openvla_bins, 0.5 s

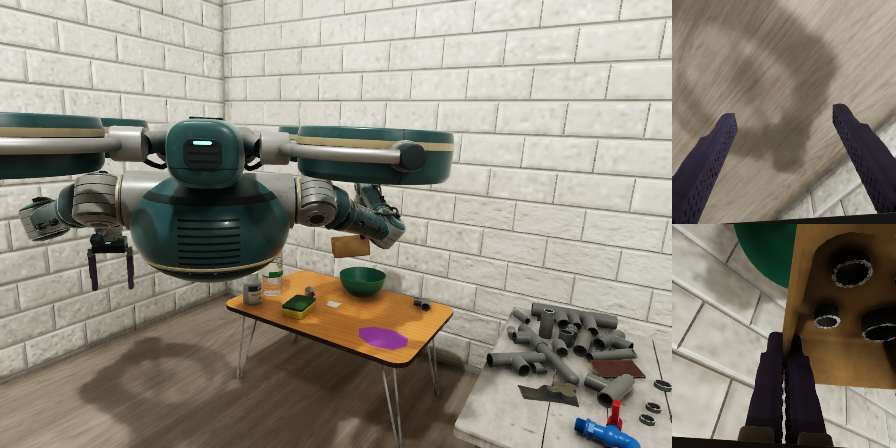R 94 55 1374, 3 72 69, -99 9 -5, 2. L -622 171 1178, -4 98 22, -97 1 -23, 80. Camera 776, 4 -98 -22

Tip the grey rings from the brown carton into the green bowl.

180 131 103 88 97 76 0 128 128 128 128 128 128 255
